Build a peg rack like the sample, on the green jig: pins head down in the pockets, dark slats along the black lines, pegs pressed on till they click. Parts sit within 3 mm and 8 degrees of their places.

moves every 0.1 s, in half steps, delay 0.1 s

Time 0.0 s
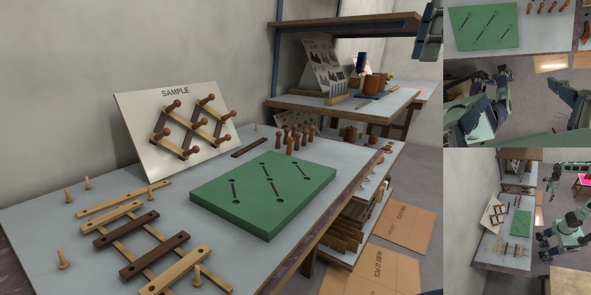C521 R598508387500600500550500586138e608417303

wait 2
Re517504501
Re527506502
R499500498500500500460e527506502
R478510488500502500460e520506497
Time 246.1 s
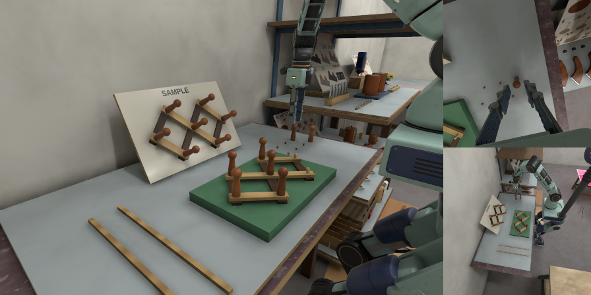C521 R567565492500600500567500575038e564441423

R500560500
R502540499
R500522500
Re491508501
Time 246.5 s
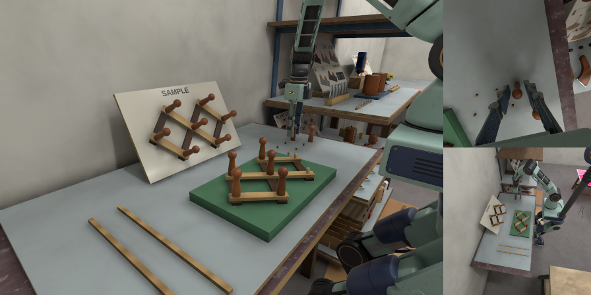C521 R566578492500600500567500575038e562447429

R500504500
hold
hold
hold
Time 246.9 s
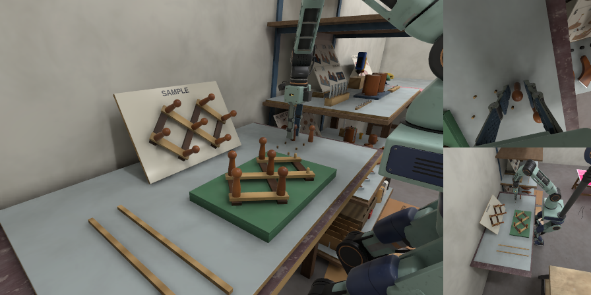C521 R566579492500600500567500574038e561448429

R500498500500500500462
hold
hold
hold
hold
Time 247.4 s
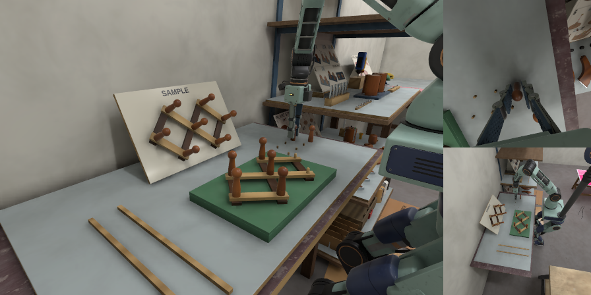C521 R566579492500600500567500574020e561448429

hold
R499488494
R496464486
R491450463
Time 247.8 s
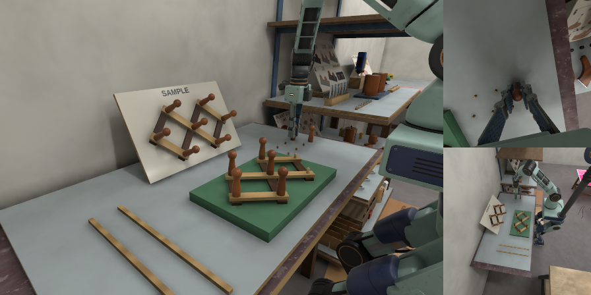C521 R566578492500600500567500575019e561447429

R484450432
R478462412
R477470403
R477476403499500498500
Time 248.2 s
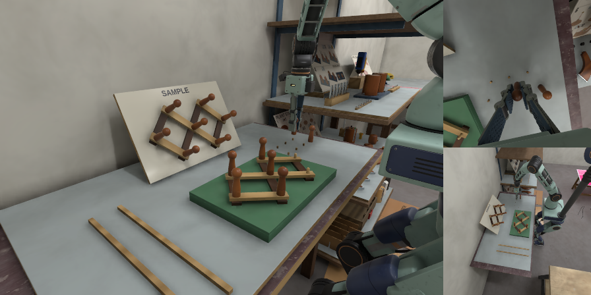C521 R563568479499600501567500575019e563437416

R476478402
R475480400e520466423
R475480400e526470425
R475480400e535470431
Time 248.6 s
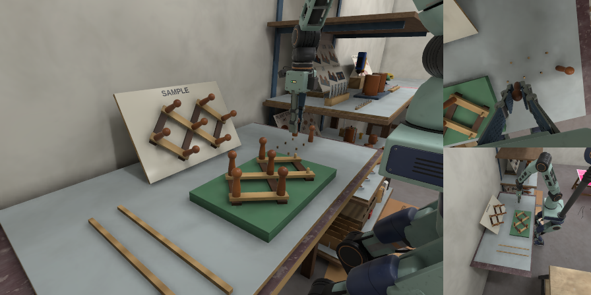C521 R558563457500600501567499574019e568428399

R476480402e542472438
R476484402e545474444
R477490403498500501500e543480452
R482500422e525488468
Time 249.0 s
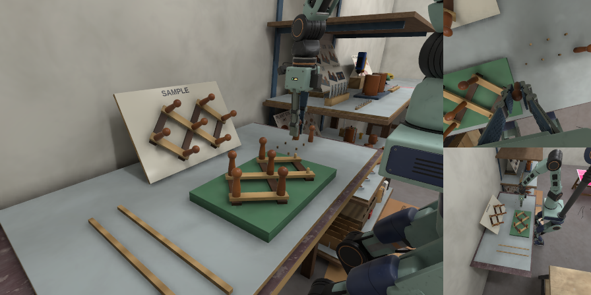C521 R553559436500600501567499575019e577422385

R489514448e501498483
R493522474e485506495
R496518490e485506502
R499510498e492504505
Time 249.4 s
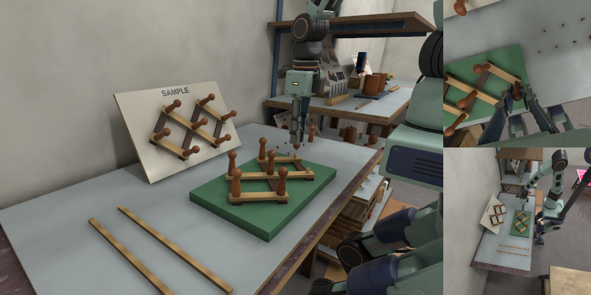C521 R550562423500600500567500575019e578421380

hold
hold
hold
R500508500
R502514499
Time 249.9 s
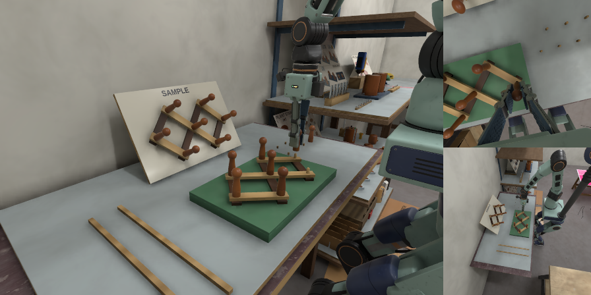C521 R550563423500600500567500575019e577422380

R502514499
R500512500
R500512500
R500512500
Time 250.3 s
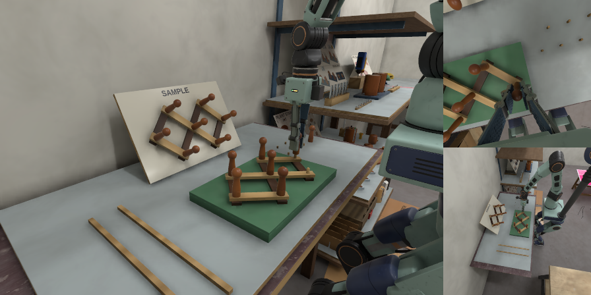C521 R550566423500600500567500575019e575423381

R500508500
hold
hold
hold
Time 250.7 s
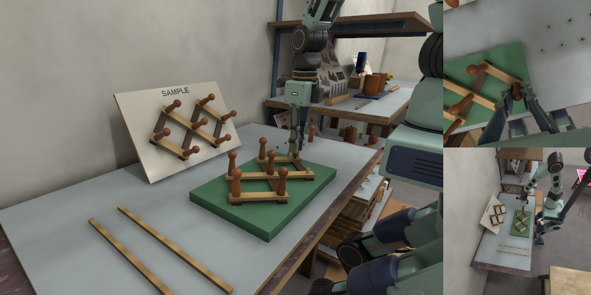C521 R550567423500600500567500575019e573424382

R500508500
R500514500
R500518500
R502520499
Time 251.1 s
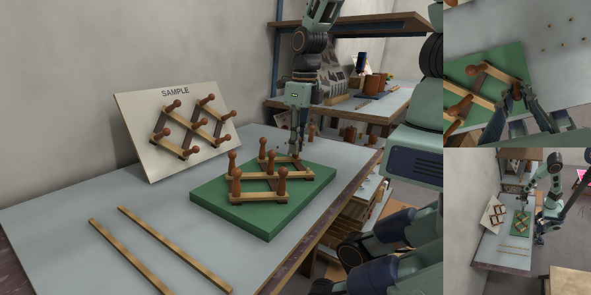C521 R550569423500600500567500575019e572424383

hold
R502514499
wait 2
R500504500
R500496500
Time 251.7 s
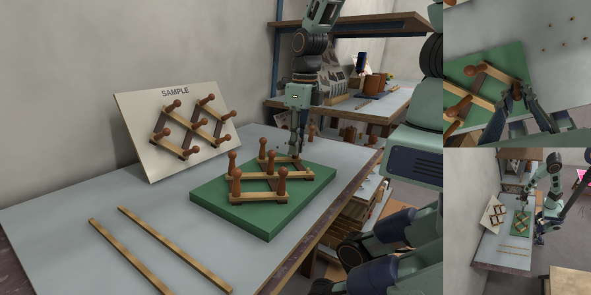C521 R550569423499600500567501575018e572424383

R500492500
hold
hold
hold
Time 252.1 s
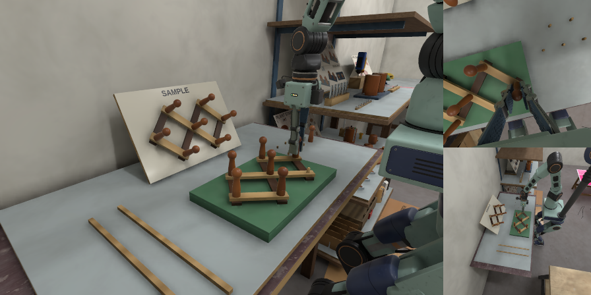C521 R550568423500600500567500575019e573424383

hold
hold
R500502500
R500506500
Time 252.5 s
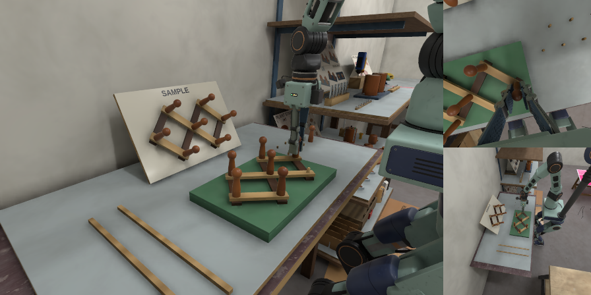C521 R550568423500600500567500575019e573424383

hold
hold
hold
R500500500500500500519
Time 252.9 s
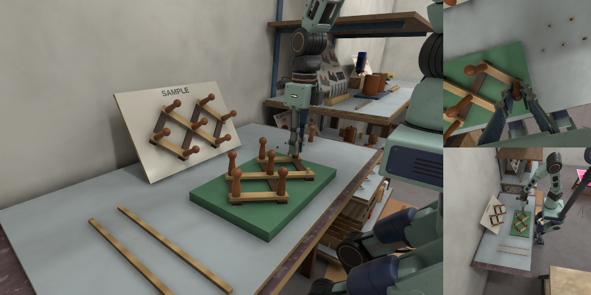C521 R550569423500600500567500575019e572424383

hold
hold
hold
hold
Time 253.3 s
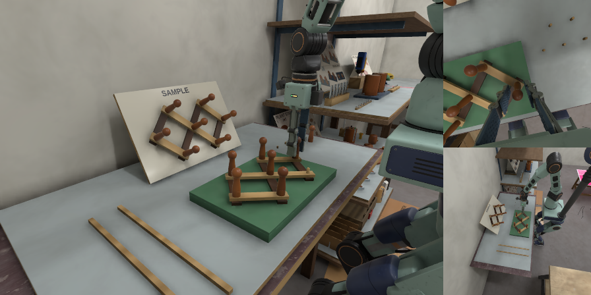C521 R550569423500600500567500575038e572424383

hold
R500486500
R500456500
R499424498
R498402497
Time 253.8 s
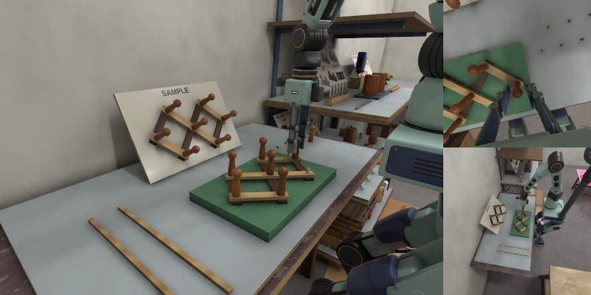C521 R550565423500600500567500575038e576422381

R506402513
R519418542
R533446571498500497500
R544482588497500495500e450508496
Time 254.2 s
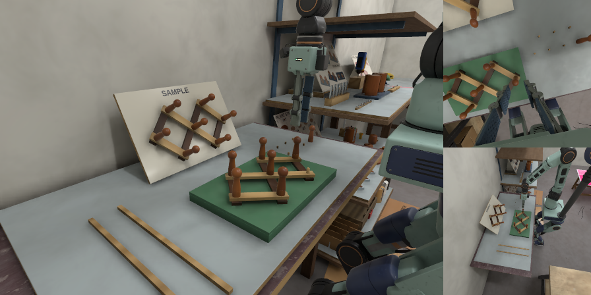C521 R551545427499600500566500575038e600416384

R546510596497500492500e399520493
R546524599499500494500e390530517
R549528601497500495500
R548528600
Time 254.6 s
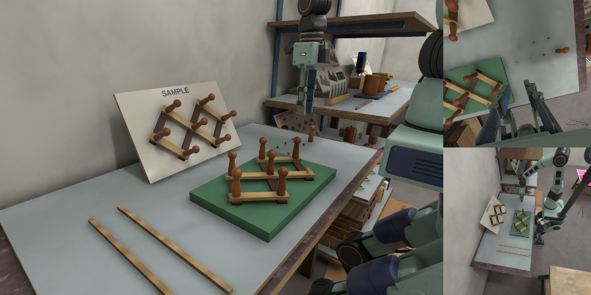C521 R561545446503600497567500575038e584419386

R546528596500500496500
R549528597500500496500
R546530596500500496500e455546583
R546532596500500496500e464552586
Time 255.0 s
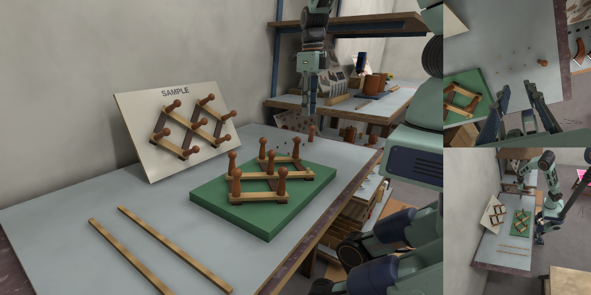C521 R571551467506600494566501575038e570428402

R543536587500500496500e476550581
R537540574499500498500e486548575
R525540551
R509534522
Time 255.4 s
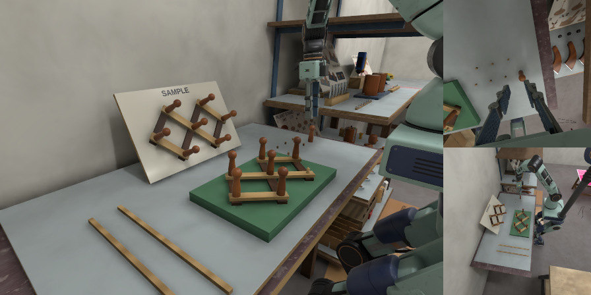C521 R580559486508599492567501575038e564439420

R500522504
hold
R500502500502500499500
hold
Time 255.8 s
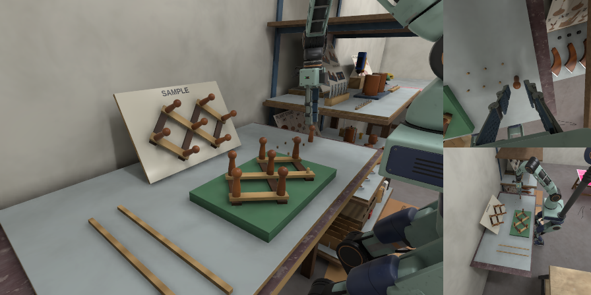C521 R582564489508599492567500575038e563442425

hold
R501526497
R501554497
R502566496
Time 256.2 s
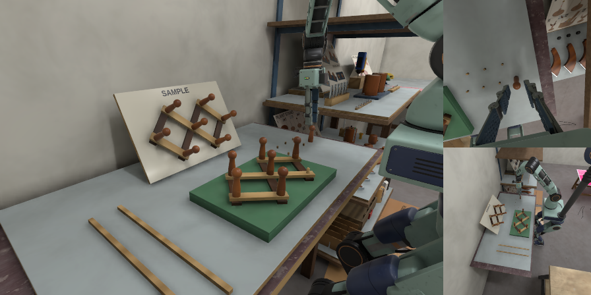C521 R581566489508599493566500575038e563443425

R504558495
R504540495
R503522498e493512507
R500508500
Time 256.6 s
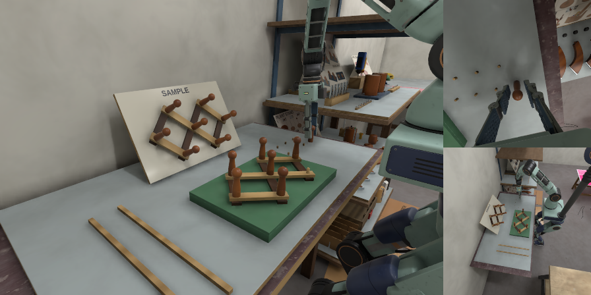C521 R582578488508599493567500575038e561449431

R500502500
hold
R500500500
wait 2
R500500500500500500462
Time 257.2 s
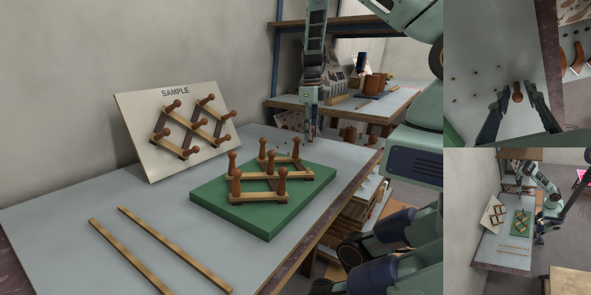C521 R582579488508599493567500575038e560450431

hold
hold
hold
hold
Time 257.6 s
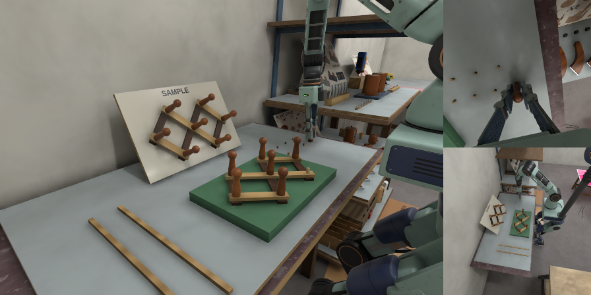C521 R582579488508599493567500575019e560450431

hold
R499486498
R499458498
R493438481
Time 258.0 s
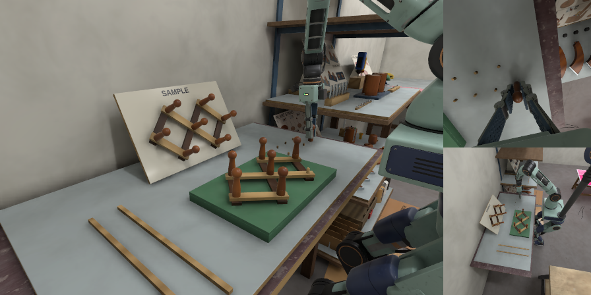C521 R582577488508599493567500575019e561449430

R483434450
R473446423
R468460411e505454417
R467470405e506458416
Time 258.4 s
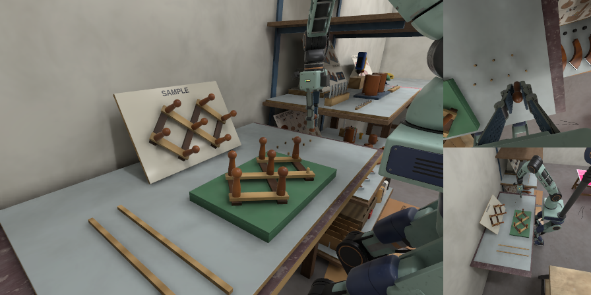C521 R578564476508599494567499575019e563438417

R467476403
R468480404
R466480404
R464478402
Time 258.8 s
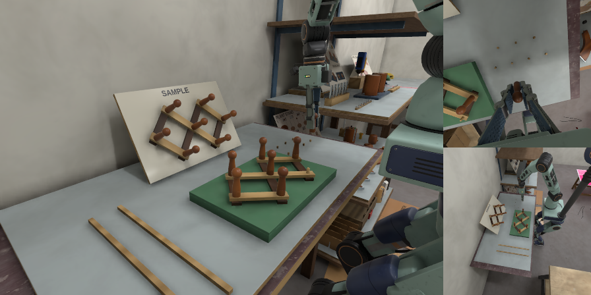C521 R571559455508599493566499575019e567429399

R466478404
R464480402e552472437
R464480402e558476445
R465478399498500501500e568476458
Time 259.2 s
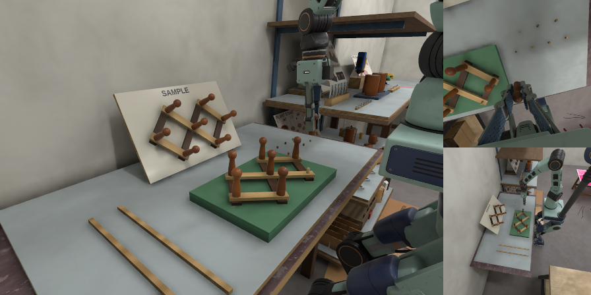C521 R563555434509599493566499575019e578422384

R467478403e572476476
R466482401e570482491
R464490402
R466510408
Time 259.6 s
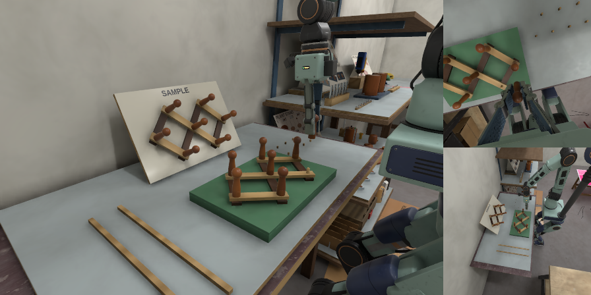C521 R556551413509599494566499575019e593417378

R474538424
R483552450
R492552479
R499540498
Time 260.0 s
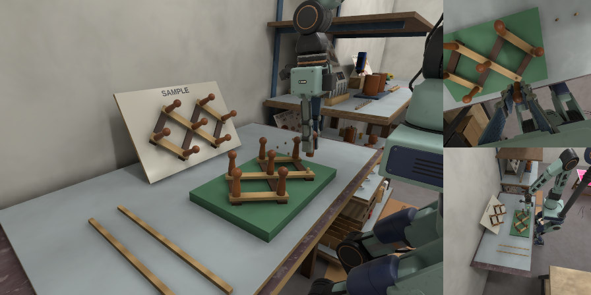C521 R551559398509599493566499575019e588419371

R502526503
R501512502
R500506500
hold
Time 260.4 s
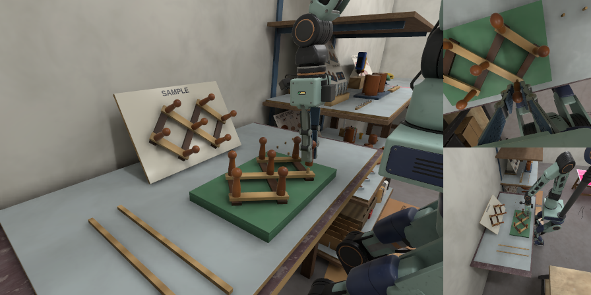C521 R551563399508599493566500575019e581421370

hold
hold
R501504502
R501508502
R501512502
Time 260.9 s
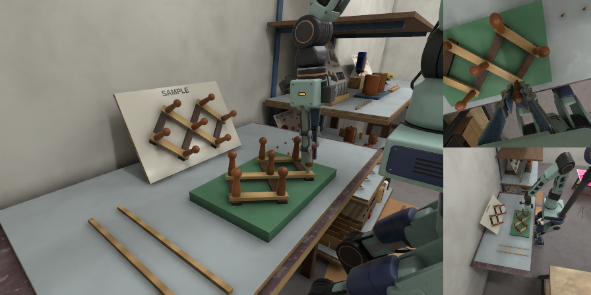C521 R551564399508599493566500575019e580422370

R500512500
R500512500
R500512500
R500508500
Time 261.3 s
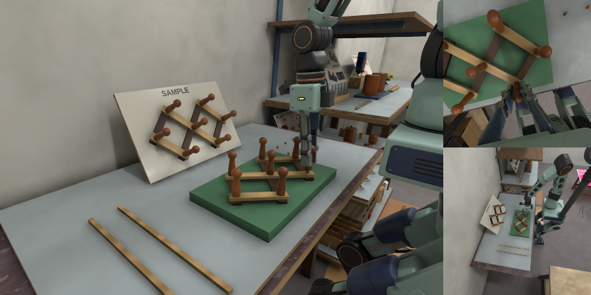C521 R551567399508599493566500575019e577423369

R500504500
hold
hold
R500508500
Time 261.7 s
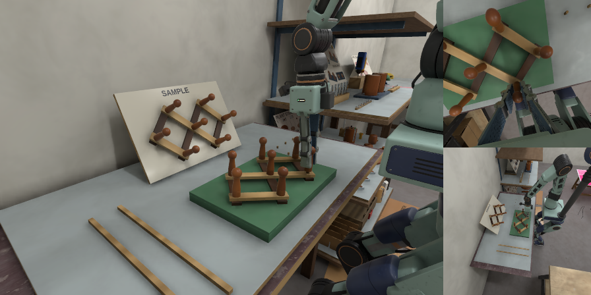C521 R551567399508599493566500575019e576423370

R500514500
R500516500
R500518500
R500514500
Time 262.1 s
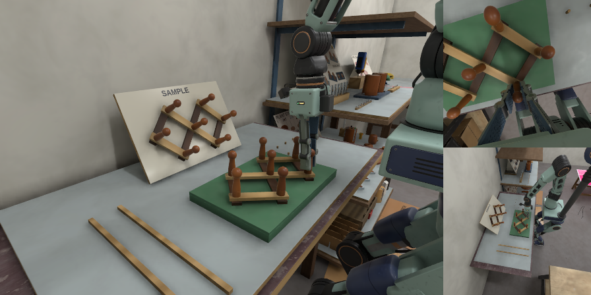C521 R551569399508599493566500575019e574424370

hold
hold
R500502500
R500496500e506498491
R500494500
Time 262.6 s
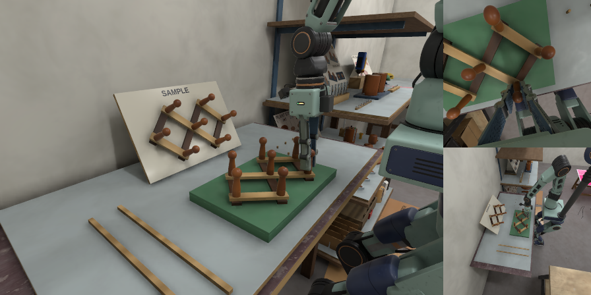C521 R551569399508599493566500575019e574424370

R502494499
hold
R500498500
hold
hold
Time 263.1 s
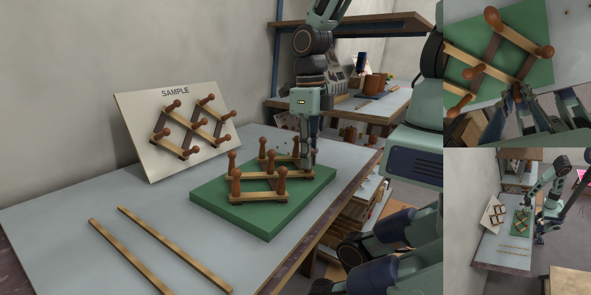C521 R551568399508599493566500575019e575424369

R500502500
R500506500
hold
R500502500
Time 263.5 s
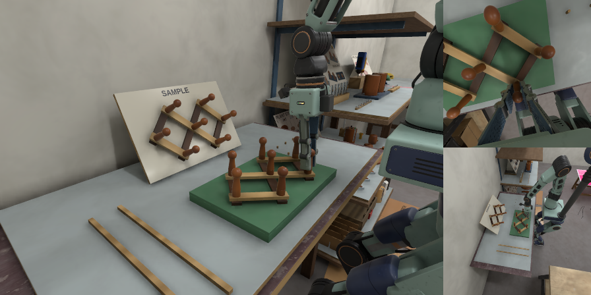C521 R551569399508599493566500575019e574424369

hold
hold
R500500500500502500540
R500500500500502500540
R500500500500500500540
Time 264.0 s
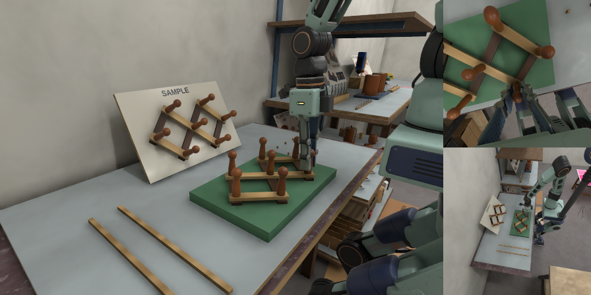C521 R551569399508599493567500574025e574424369

R500500500500500500540
hold
hold
hold
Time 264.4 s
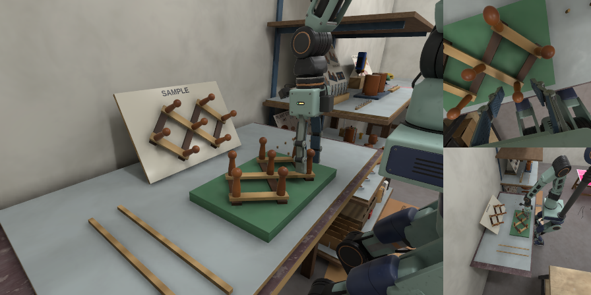C521 R551569399508599493567500574070e574424369

hold
R500482500
R499452498
R494422499
R484400501
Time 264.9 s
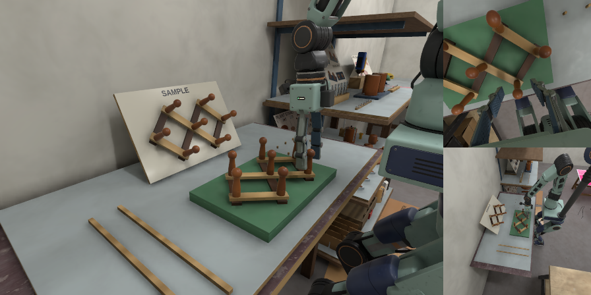C521 R551564399508599493567500574070e579422369

R469396507
R452404514
R443422514
R445444511
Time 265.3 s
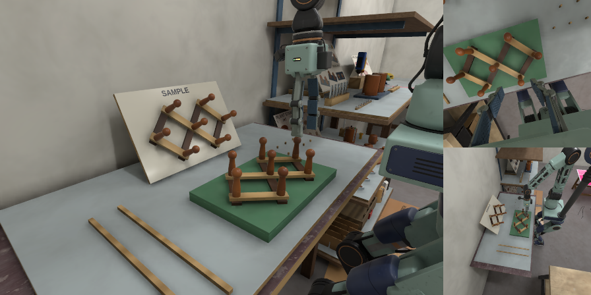C521 R545544401508599493567500574070e599416379

R460470508e471506469
R479494504e474506474
R494506501e484504486
Re494502494
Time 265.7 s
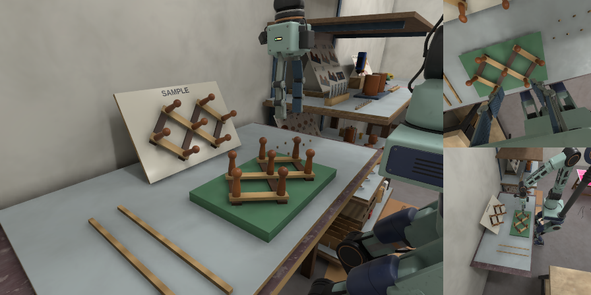C521 R537536402509599493567499574070e595417375

hold
hold
hold
hold
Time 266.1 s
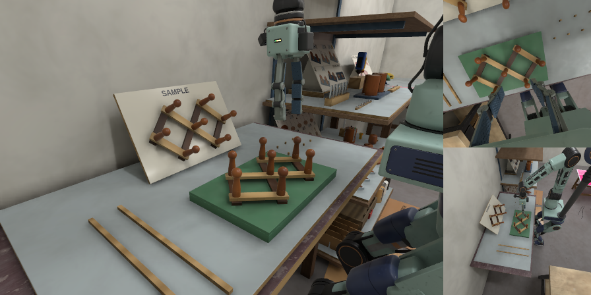C521 R537537403509599493567500574070e594417374

hold
hold
hold
hold
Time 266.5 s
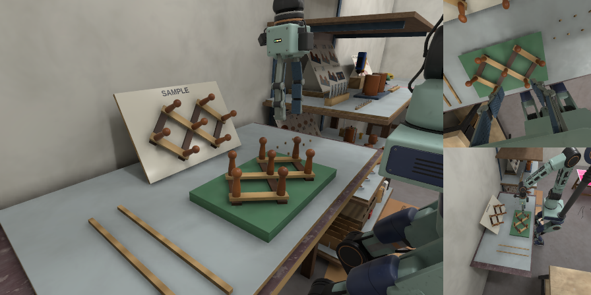C521 R537537403509599493567500574070e594417374

hold
hold
hold
hold
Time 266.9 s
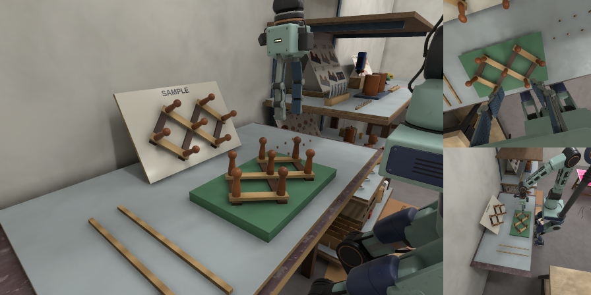C521 R537537403509599493567500574070e594417374

done
